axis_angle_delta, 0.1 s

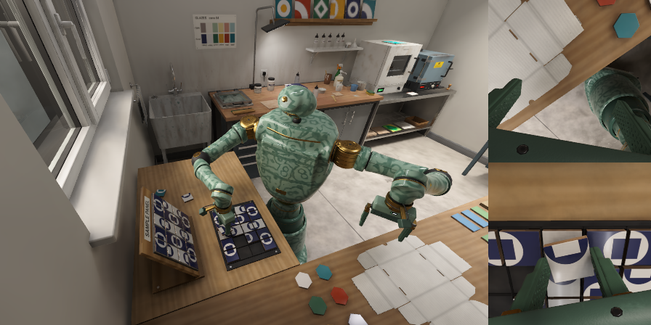R 506 -121 49, 0 0 -100, -45 -89 0, 49. L 346 425 229, 0 0 -100, 0 -100 0, 110. Base. Camera 993 249 847, -70 -40 -59, -51 86 2

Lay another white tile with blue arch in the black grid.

right position: 1.5 5.3 0.1; rotation: 0.07 -0.05 -1.00 5.0; gripper: 3.9
left position: 0.0 0.0 0.0; rotation: -0.85 -0.53 -0.01 0.1
base: 0.0 0.0 0.0
